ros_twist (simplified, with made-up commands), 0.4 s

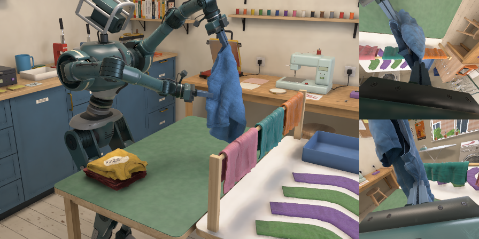R 568 89 1096, 84 53 -14, 53 -85 -1, 3. L 601 151 1309, 35 26 -90, 2 96 28, 2. Base. Camera 1316 -1307 1534, -52 79 -33, 84 55 0

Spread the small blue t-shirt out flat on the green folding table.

right_twist: {linear: {x: 0.001, y: -0.060, z: 0.010}, angular: {x: -0.03, y: 0.02, z: 0.38}}
right_gripper: {position: 0.000}
left_twist: {linear: {x: -0.004, y: -0.001, z: -0.004}, angular: {x: 0.03, y: 0.00, z: -0.28}}
left_gripper: {position: 0.000}
cmd_vel: {linear: {x: 0.000, y: 0.000}, angular: {z: 0.000}}
